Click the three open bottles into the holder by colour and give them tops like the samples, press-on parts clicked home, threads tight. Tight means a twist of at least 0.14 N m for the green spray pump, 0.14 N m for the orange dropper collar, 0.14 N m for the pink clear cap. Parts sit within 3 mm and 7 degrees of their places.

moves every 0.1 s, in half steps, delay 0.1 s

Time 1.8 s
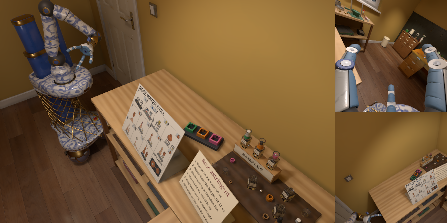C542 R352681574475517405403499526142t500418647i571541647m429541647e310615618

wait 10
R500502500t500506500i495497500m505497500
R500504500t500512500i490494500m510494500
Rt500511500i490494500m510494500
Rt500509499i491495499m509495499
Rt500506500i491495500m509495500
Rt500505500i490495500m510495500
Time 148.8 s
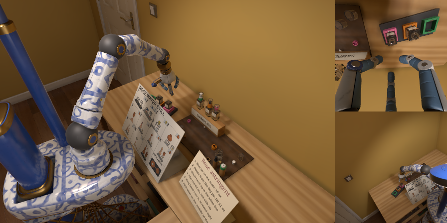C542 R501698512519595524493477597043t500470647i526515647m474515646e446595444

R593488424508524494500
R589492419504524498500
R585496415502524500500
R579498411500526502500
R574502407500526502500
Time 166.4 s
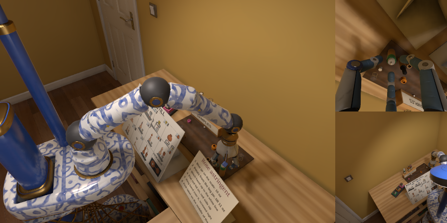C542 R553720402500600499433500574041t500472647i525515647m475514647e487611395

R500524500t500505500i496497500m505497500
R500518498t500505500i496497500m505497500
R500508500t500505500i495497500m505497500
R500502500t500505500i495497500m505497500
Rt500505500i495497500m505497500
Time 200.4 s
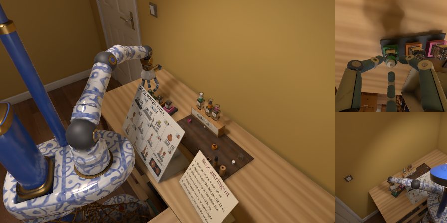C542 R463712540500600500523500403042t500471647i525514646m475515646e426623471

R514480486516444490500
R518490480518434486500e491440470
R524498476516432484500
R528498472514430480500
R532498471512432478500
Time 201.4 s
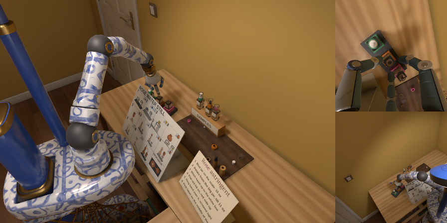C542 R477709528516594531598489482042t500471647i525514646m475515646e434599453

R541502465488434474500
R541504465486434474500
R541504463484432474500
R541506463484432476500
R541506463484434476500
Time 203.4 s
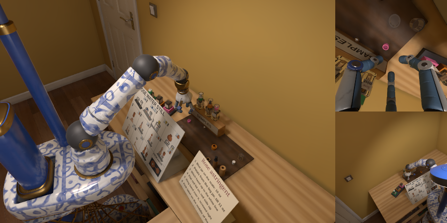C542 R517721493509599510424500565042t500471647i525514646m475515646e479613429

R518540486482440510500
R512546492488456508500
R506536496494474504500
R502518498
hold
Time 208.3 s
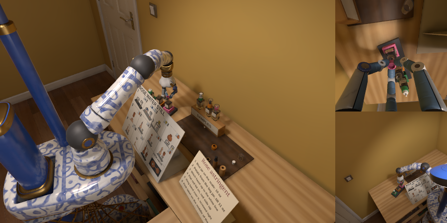C542 R491712515499600500400500504013t500487646i514508646m487508646e471618444

R506524502
R502520500500500504500
R498510498
R500504498
hold
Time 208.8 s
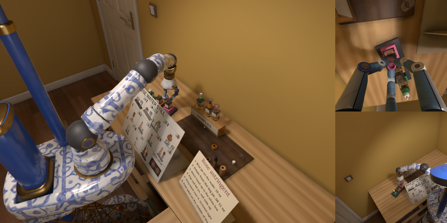C542 R491716516493600499400493504013t500487646i513508646m487507646e473622444

hold
Rt500510495i486492492m513492493
Rt500504498i495497498m504497498
Rt500499500i501500500m499500500
Rt500499500i501501500m499501500
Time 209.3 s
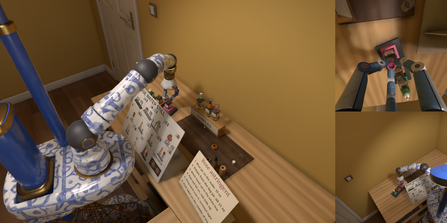C542 R491716516493600499400493504016t500486646i514508646m485508646e473622444

Rt500498500i502501500m499501500
Rt500498500i502501500m499501500
Rt500494500i504502500m496502500
Rm496502500
Rt500495500m497502500
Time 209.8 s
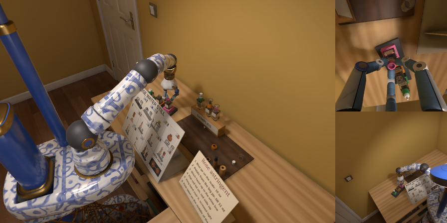C542 R491716516493600499400493504025t500480646i518510646m482510646e473622444

hold
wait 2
R500496500500500498500
R498484500502500492500
R494470498502500486500
R496474498502500490500
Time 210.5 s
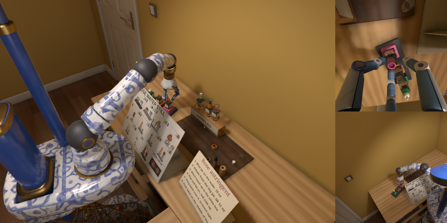C542 R491714516497600500400497504029t500478646i519511646m480511646e471618444

hold
hold
hold
hold
hold
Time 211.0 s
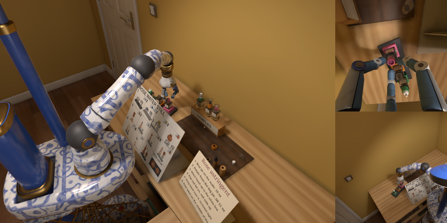C542 R491712515500600500400500504029t500478646i519511646m480511646e470617443

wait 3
Rt500505500i496498500m504498500
hold
Rt500505500i496498500m504498500
Rt500505500i496498500m504498500
Rt500505500i496498500m504498500
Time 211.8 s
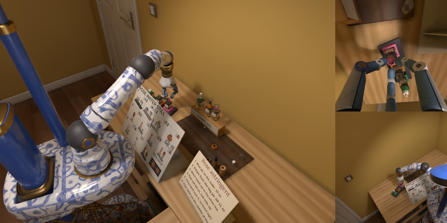C542 R491712516500600500400500504020t500483646i515509646m484509647e470617443

Rt500505500i496497500m504497500
Rt500505500i496497500m504497500
Rt500505500i496497500m504497500
Rt500505500i496498500m505498500
Rt500505500i495498500m505498500
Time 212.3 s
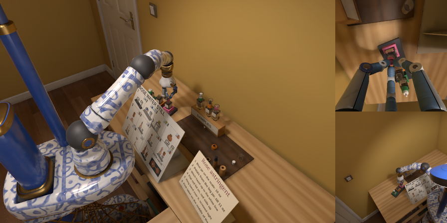C542 R491712516500600500400500504006t500491647i510505647m490506647e470617443

Rt500505500i495498500m505497500
Ri495497500m505497500
R498504500t500504498i495496497m506496497
R498510502t500506497i493495496m507496496
R500516502i494496496m506496496
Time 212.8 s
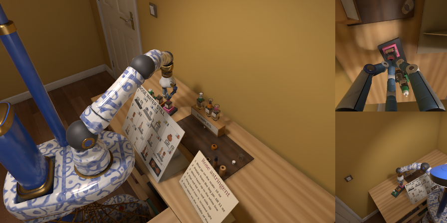C542 R491713516500600500400500504000t500493647i507504648m493504648e470617444

R500518500i493496496m506496496
R500526500t500508496i491495495m508495495
R500532500t500511494i486492492m513492492
R500536500498500500500t500513493i484490490m516490490
hold
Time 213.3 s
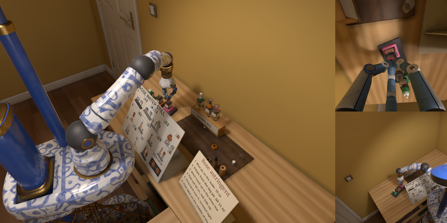C542 R491714516500600501400500504000t500495647i506504647m494505647e470618444

R500528498
R500518498
R500508498
R500500498
R500496498
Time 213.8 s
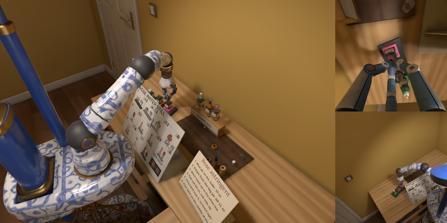C542 R490714516500600500400500504000t500495647i506504647m494504647e470617444

R500496498
R500496500
hold
hold
Rt500510494i487492491m513492491
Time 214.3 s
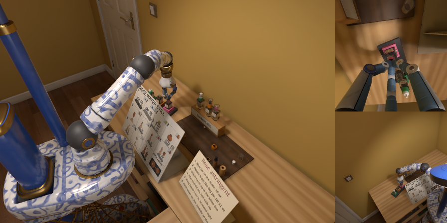C542 R491713516500600500400500504000t500494647i506504647m494504647e470617444

Rt500500498i497498496m503498496
Rt500488500i508504499m491504499
Rt500485500i512507500m488507500
Rm489506501
hold
hold
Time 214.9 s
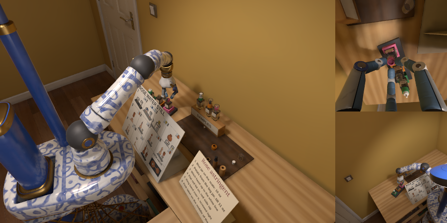C542 R491713516500600500400500504024t500479647i517510647m483510647e470617444

hold
R500508500
R500520500
R500524500
hold
hold
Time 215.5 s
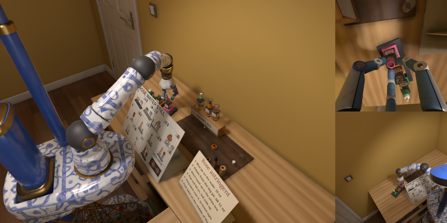C542 R491717516500600499400500504026t500479647i518511647m482510647e471619445

hold
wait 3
Rt500505500i495497500m505497500
hold
Rt500505500m505497500
Rt500505500i495497500m505497500
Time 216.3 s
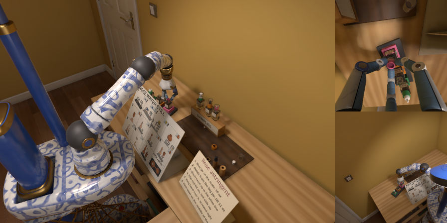C542 R491716516500600500400500504017t500484647i514508647m486508648e471619445

Rt500501499i498499499m502499499
Rt500504498i495497497m506497497
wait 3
R500496500
R500494498m505497497
R500494498
R500494500
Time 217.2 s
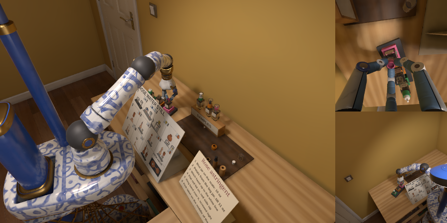C542 R491716516500600500400500504016t500484647i513508647m486508647e471618445

R500494500
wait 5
Rt500502499i498499499m503499499
Rt500499500i499500500m501500500
Ri501500500m499500500
Rt500498500i501501500m498501500
Rt500498500i502501500
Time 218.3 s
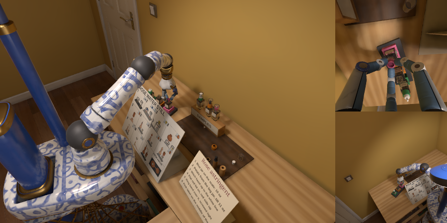C542 R491716516500600500400500504018t500483647i514509647m485508647e470618445

Rt500497500i503502500m497502500
Rt500493500i506504500m494504500
hold
Rt500496500i504502500
hold
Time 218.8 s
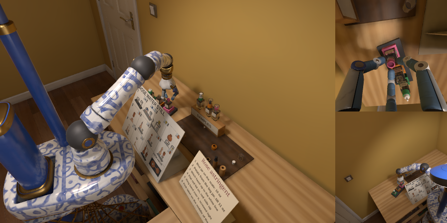C542 R491716516500600500400500504032t500475647i520512647m479512647e470618445

hold
hold
R502490498504506498500
R504476494510516494500
R510472486518530488500
R518484478528548486500
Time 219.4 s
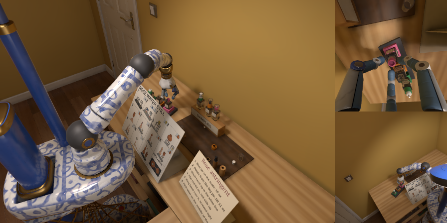C542 R492712515505600506401504516033t500475647i521512647m479513647e469612441

R527496468534560487500
R535500461534564491500
R541500457532564495500
R545502453528566502500
R549504451524568508500
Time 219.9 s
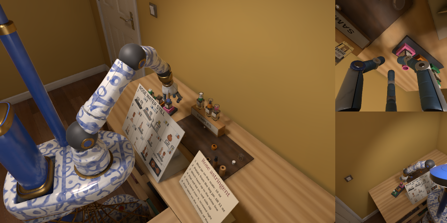C542 R502712505521594526426498567033t500475647i521512647m479513647e463599433

R551506449518570514500
R553508449514570516500
R553510447514570516500
R555510449516570516500
R555512447516570516500
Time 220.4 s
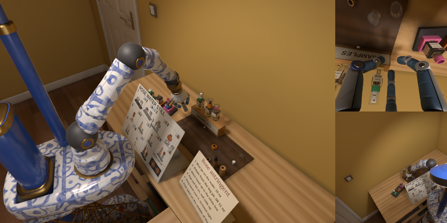C542 R516714492525593525482479596033t500475647i521512647m479513647e465598430

R553516449516568514500
R551520449516568512500
R549522451516570512500
R549526453518570510500
R543534459524568506500
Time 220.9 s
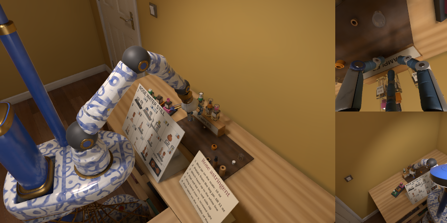C542 R529719479530593522544466583033t500475647i521512647m479513647e469601429

R535544463528566502500
R526550472528554500500
R516554484520536498500
R506544492512520498500
R500522500
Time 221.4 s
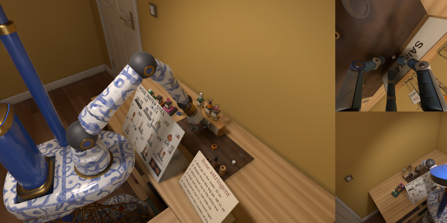C542 R536732473539588526573453550033t500475647i521512647m479513647e473608431

hold
R500498500
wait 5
Rt500504501i497498500m503498500
Rt500509497m503498499
Rt500510496
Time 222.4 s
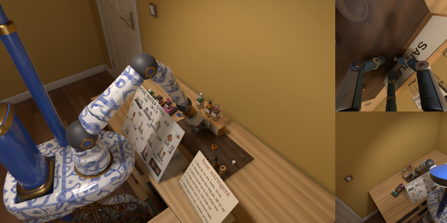C542 R536732473540588526573453549031t500477647i520512647m480512647e473608432

Rt500510495
Rt500510495
Rt500510494
Rt500509494
Rt500509494
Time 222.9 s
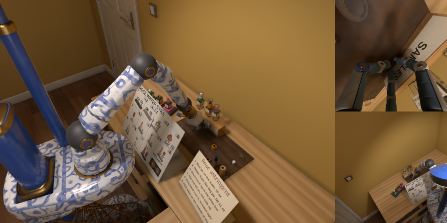C542 R536732473540588526573453549017t500493639i518511647m481511646e473608432

Rt500508495
Rt500507495
Rt500506496
Rt500506496
Rt500505497
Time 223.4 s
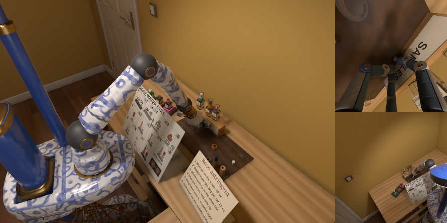C542 R536732473540588526573453549015t500505631i518511647m481511646e473608432

Rt500505496
Rt500507492
Rt500506495
R500500500t500506495
R504508506t500506494
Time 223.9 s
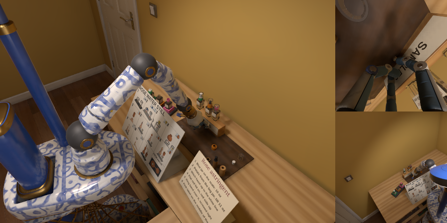C542 R536732473540588526573453549022t500514624i518511647m481511646e474608432

R508516512t500506494
R510520512502500500500t500506494
R508518510t500505494
R508514506
R506514506t500502497
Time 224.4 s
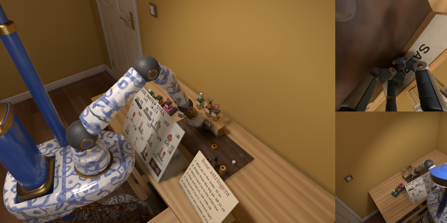C542 R538736475539588527573452549028t500523615i518510647m481511646e476613433

R506514504t500501498
R504514504t500501498
Rt500501498m501500501
Rt500501498i500502500
Rt500501498m502501501
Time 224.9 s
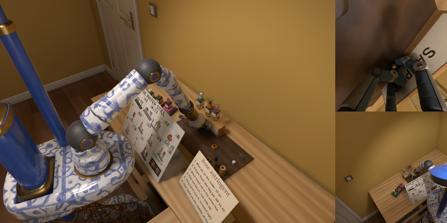C542 R538739476540588527573452549028t500525611i518509647m481510647e477615434

Rt500501498i500501500m503502500
Rt500501498
hold
hold
hold
